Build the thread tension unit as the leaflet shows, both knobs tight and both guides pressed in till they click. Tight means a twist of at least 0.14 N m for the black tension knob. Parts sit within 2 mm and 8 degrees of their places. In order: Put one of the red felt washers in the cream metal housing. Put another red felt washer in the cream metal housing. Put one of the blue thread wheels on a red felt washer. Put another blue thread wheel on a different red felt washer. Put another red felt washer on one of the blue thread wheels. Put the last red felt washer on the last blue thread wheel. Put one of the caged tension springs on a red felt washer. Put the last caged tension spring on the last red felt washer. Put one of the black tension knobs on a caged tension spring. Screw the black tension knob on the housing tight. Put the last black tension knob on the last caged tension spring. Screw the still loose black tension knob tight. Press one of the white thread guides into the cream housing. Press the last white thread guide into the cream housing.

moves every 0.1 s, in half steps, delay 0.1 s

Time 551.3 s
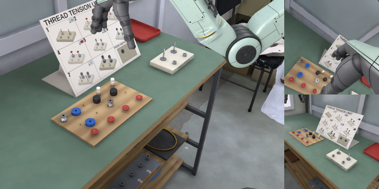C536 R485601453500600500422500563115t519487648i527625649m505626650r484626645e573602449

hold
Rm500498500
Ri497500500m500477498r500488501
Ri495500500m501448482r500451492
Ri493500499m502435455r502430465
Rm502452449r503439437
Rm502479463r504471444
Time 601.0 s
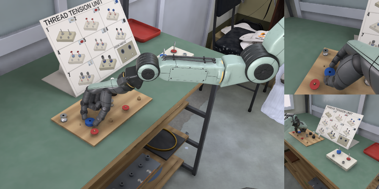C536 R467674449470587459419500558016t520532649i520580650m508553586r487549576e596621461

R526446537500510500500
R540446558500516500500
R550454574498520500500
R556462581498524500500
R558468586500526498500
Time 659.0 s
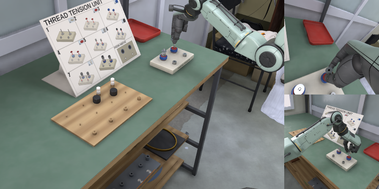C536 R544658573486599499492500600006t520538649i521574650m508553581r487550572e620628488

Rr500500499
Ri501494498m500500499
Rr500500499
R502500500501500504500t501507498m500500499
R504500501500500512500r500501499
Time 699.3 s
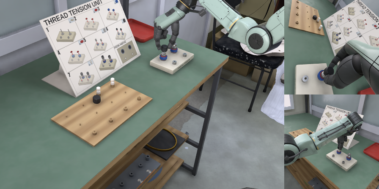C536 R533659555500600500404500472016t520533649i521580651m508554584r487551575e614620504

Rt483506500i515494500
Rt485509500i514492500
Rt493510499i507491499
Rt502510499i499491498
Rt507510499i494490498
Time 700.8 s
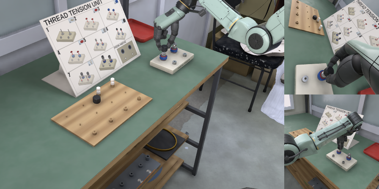C536 R532659555500600500404500472010t515536650i524577650m508554584r487551575e614620504

Rt503497500i499503500
Rt501495500i499505500
Rt498497500i503503500
Rt491500500i509501500
Rt485505500i515495500
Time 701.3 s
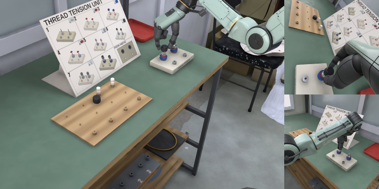C536 R533659555500600500404500472017t519531650i521581651m508554584r487551575e614620504

Rt483509499i515492499
R500500500t489509499i509491499
Rt498509499i501492499
Rt506510500i496491499
Rt508509499i494491498
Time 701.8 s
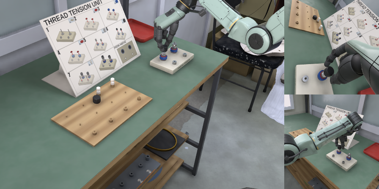C536 R533659555500600500404500472003t501541649i538572650m508554584r487551575e614620504

Rt508505500i495493498
Rt508504500i495494498
Rt510503500i495495498
Rt511504499i494495498
Rt511504498i493495497
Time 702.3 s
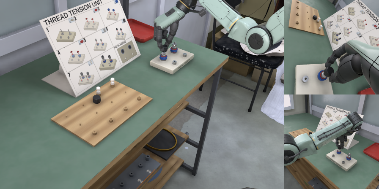C536 R532659555500600500404500472003t506541649i534572651m508554584r487551575e614620504

Rt512505498i493494497
Rt512506498i493493497
Rt511507498i494492498
Ri496492498
Rt503498500i497502500
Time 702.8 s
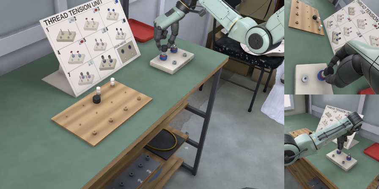C536 R532659555500600500404500472011t517536649i523577650m508554584r487551575e614620504

Rt502496500i499505500
Rt500496500i501505500
Rt494498500i506502500
Rt487502500i513497500
Rt483507500i516493500
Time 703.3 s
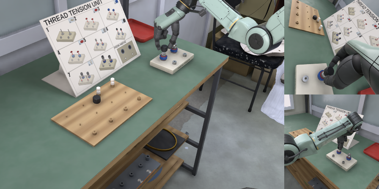C536 R533659555500600500404500472017t518531649i523582651m508554584r487551575e614620504

Rt487509500i512491500
R500500500t495510499i505492499
Rt504510499i498491498
Rt508510499i495490498
Rt508505500i494493499
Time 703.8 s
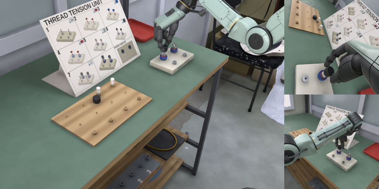C536 R533659555500600500404500472001t503543649i538571650m508554584r487551575e614620504

Rt508504500
Rt509504500i495495498
Rt509504499i494495497
Rt510504498i493495497
Rt511505498i492495497
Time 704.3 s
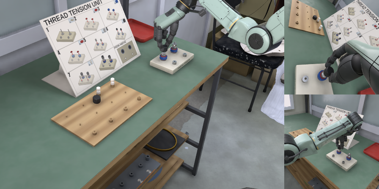C536 R532659555500600500404500472004t507541650i534573651m508554584r487551575e614620504

Rt512506498i493494498
Rt511507498i493493498
Rt510508498
Rt505499500i497501500
Rt502497500i499503500
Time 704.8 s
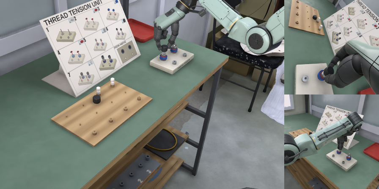C536 R533659555500600500404500472011t518535649i522577651m508554584r487551575e614620504

Rt501496500i500505500
Rt497497500i504503500
Rt490500500i510500500
Rt484505500i515495500
Rt484509499i514492499
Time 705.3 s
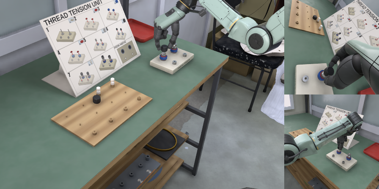C536 R533659555500600500404500472017t516531650i525581651m508554584r487551575e614620504

Rt491509499i508491499
R500500500t500510500i500491499
Rt506510500i495490499
Rt508509499i494491498
Rt508505499i495494498
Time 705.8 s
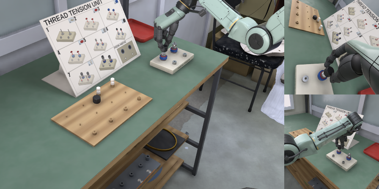C536 R533659555500600500404500472000t503543649i537570650m508554584r487551575e614620504

Rt509504500
Rt510503500i495495498
Rt510504499i493495498
Rt511504498i492495497
Rt511505498i492494497
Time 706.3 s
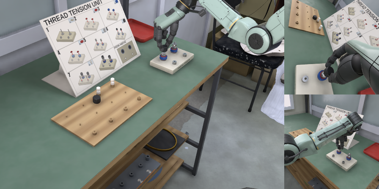C536 R532659555500600500404500472005t508540650i532573651m508554584r487551575e614620504

Rt511507498i493493497
Rt510508498i495492498
Rt508509498i497492498
Rt503498500i498502500
Rt502495500i500505500
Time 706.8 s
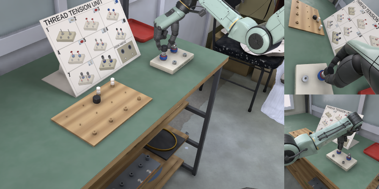C536 R532659555500600500404500472011t518535650i521577651m508554584r487551575e614620504

Rt499496500i502504500
Rt493499500i508502500
Rt486504500i514497500
Rt483508500i515493500
Rt488509499i511491499
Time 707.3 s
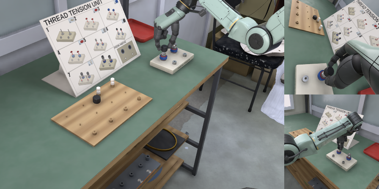C536 R533659555500600500404500472016t513532650i529581651m508554584r487551575e614620504

Rt497509499i503491499
Rt505510499i497491498
Rt508510499i494490498
Rt508505500i495494499
Rt508504500i495494499
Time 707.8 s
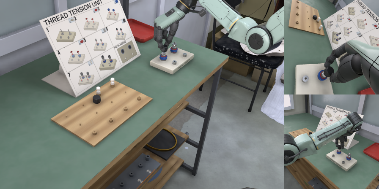C536 R533659555500600500404500472000t504543649i537570650m508554584r487551575e614620504

Rt509503500i495495498
Rt510504499i494495497
Rt511504498i493495497
Rt511505498i492495497
Rt512506498i493494498
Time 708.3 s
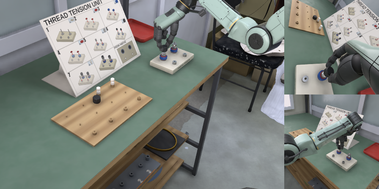C536 R532659555500600500404500472006t509539649i531574650m508554584r487551575e614620504

Rt511507498i494493498
Ri496492498
Rt504499500i496501500
Rt502496500i498504500
Rt501496500i500505500
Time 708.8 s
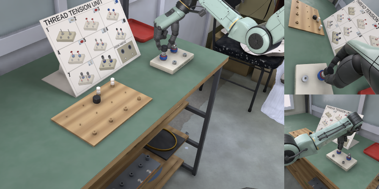C536 R532659555500600500404500472012t519535649i521577651m508554584r487551575e614620504

Rt496498500i505503500
Rt488502500i512499500
R500502500t483506500i516494500
Rt485509500i514491500
Rt493509499i506491499
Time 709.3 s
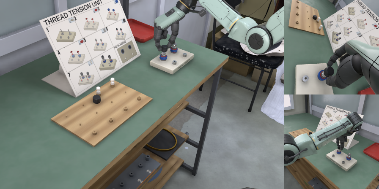C536 R533659555500600500404500472014t509533650i532580651m508554584r487551575e614620504

Rt502510499i498491498
Rt508510500i495490498
Rt509506500i495493498
Rt508504500i496494499
Rt508504499i495495498
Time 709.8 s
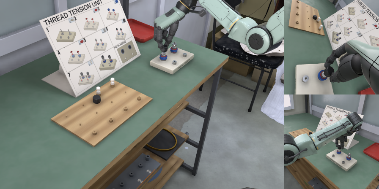C536 R533659555500600500404500472000t504543649i536570650m508554584r487551575e614620504

Rt509503499i494495498
Rt510503499i493495498
Rt512504499i493495498
Rt512505498i492494497
Rt512507498i493494497
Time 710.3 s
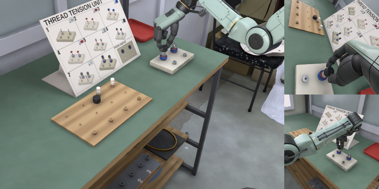C536 R532659555500600500404500472007t510538649i530574651m508554584r487551575e614620504

Rt510508498i494492498
Rt505500500i496501500
Rt503497500i499503500
Rt501495500i500504500
Rt498497500i503503500
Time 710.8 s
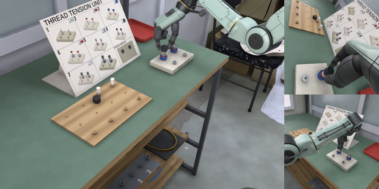C536 R533659555500600500404500472013t519534650i520579651m508554584r487551575e614620504

Rt491500500i509500500
Rt485505500i515496500
Rt484508500i515492500
Rt490509499i509492499
Rt499510499i502491499
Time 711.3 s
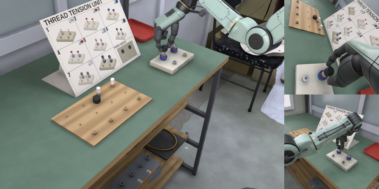C536 R533659555500600500404500472012t505535650i535578651m508554584r487551575e614620504

Rt506510499i496491498
Rt508509499i494490498
Rt508505500i495494498
Rt508504500i495495498
Rt509503500i495495498
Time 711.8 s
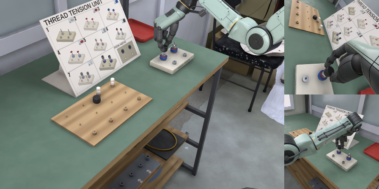C536 R533659555500600500404500472000t504543649i536570650m508554584r487551575e614620504

Rt510503499i494495498
Rt511504499i493495498
Rt512505498i492495497
Rt512506498i492494497
Rt511508498
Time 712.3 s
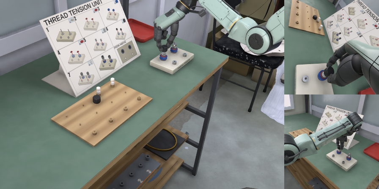C536 R532659555500600500404500472008t511537649i528576651m508554584r487551575e614620504

Rt509509498i496492498
Rt504498500i498501500
Rt502495500i499504500
Rt500495500i501504500
Rt494498500i506502500
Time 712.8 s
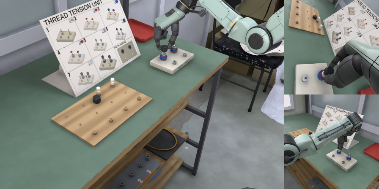C536 R533659555500600500404500472014t519534650i521579650m508554584r487551575e614620504

Rt487503500i513498500
Rt483508500i516493500
Rt487509500i512491500
Rt495509499i504491499
Rt504510499i498491498
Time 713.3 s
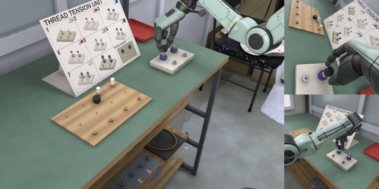C536 R533659555500600500404500472009t502537650i537575651m508554584r487551575e614620504

Rt508510499i495491498
Rt508505500i495493499
Rt508504500i495494499
Rt509503500i495495498
Rt510504499i494495497
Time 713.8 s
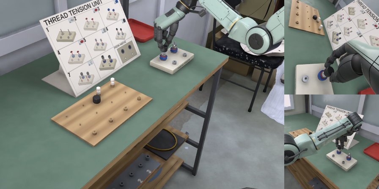C536 R533659555500600500404500472001t505543649i535571651m508554584r487551575e614620504

Rt511504498i493495497
Rt512505498i493495497
Rt512506498i492494498
Rt512507498i494493498
Rt510508498i495492498
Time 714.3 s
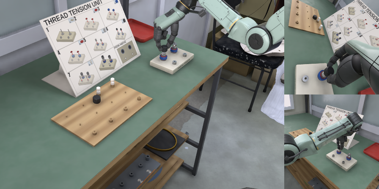C536 R532659555500600500404500472009t513537649i527576650m508554584r487551575e614620504

Rt505499500i497500500
Rt503496500i499503500
Rt501495500i500504500
Rt497497500i504503500
Rt489501500i510500500
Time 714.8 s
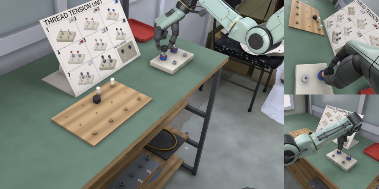C536 R533659555500600500404500472016t520532649i521580651m508554584r487551575e614620504

Rt484506500i515495500
Rt484509500i514492500
Rt492509499i508491499
Rt500510499i500491498
Rt507510499i495490498
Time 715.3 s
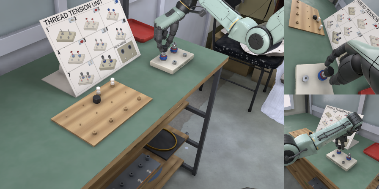C536 R533659555500600500404500472006t501538649i538574651m508554584r487551575e614620504

Rt508509500i495491498
Rt508505500i495494498
Rt508504500i495495498
Rt509503499i494495498
Rt511503499i494495498
